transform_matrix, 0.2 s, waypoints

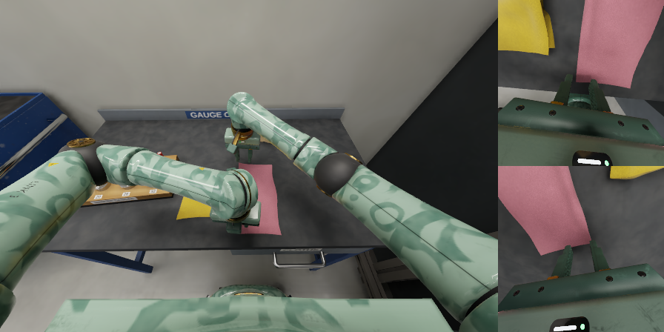R 551 19 878, 0 0 -100, 9 100 0, 33. L 315 28 876, 10 -1 -99, -10 -99 0, 32. Base. Head 0 52. Camera 150 0 1343, 62 0 -79, 0 -100 0
right matrix: -0.996 0.087 0.001 0.551 0.087 0.996 0.002 0.019 -0.001 0.002 -1.000 0.878; gripper: 0.033
left matrix: 0.990 -0.101 0.100 0.315 -0.101 -0.995 -0.005 0.028 0.100 -0.005 -0.995 0.876; gripper: 0.032
base: 0.000 0.000 0.000
head: -0.001 0.906

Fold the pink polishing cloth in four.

right matrix: -0.976 0.216 -0.008 0.548 0.216 0.976 0.002 0.002 0.008 0.001 -1.000 0.885
left matrix: 0.969 -0.230 0.090 0.323 -0.229 -0.973 -0.018 0.034 0.091 -0.003 -0.996 0.883; gripper: 0.033
